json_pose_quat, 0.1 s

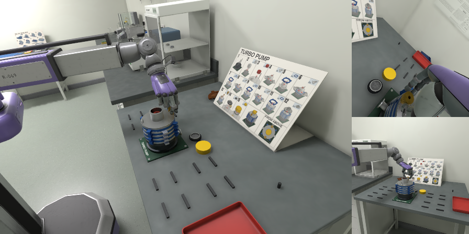R 657 -399 153, -2 1 -100, -10 -100 -1, 23, tips 13 28 121, 24 67 122, 6 66 122, -8 31 76, -18 32 68. Base. Camera 359 -954 516, 41 73 -54, 83 -55 -11
{"arm": {"position": [0.657, -0.399, 0.153], "rotation": [0.004, -0.999, 0.049, 0.008], "gripper": 0.023, "thumb": [0.013, 0.028, 0.121], "index": [0.024, 0.067, 0.122], "middle": [0.006, 0.066, 0.122], "ring": [-0.008, 0.031, 0.076], "little": [-0.018, 0.032, 0.068]}, "base": [0.000, 0.000, 0.000]}

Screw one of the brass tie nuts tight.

{"arm": {"position": [0.657, -0.398, 0.153], "rotation": [0.000, -0.976, -0.216, 0.003], "gripper": 0.024, "thumb": [0.015, 0.027, 0.121], "index": [0.025, 0.067, 0.122], "middle": [0.007, 0.066, 0.123], "ring": [-0.008, 0.031, 0.078], "little": [-0.018, 0.032, 0.071]}}
